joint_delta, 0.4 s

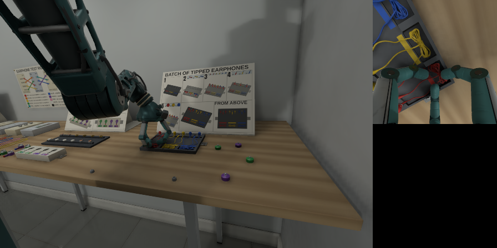R joints -83 27 74 -36 -100 -106, 186 413 8, -9 -13 -99, -100 2 8, 28, tips 0 -23 136, 19 11 136, -19 11 136. Torso joints 685. Base. Camera 195 -172 255, 20 93 -30, 97 -24 -10

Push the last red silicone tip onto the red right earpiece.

R500502513498488490501t500500500i500500500m499501501 B500500500
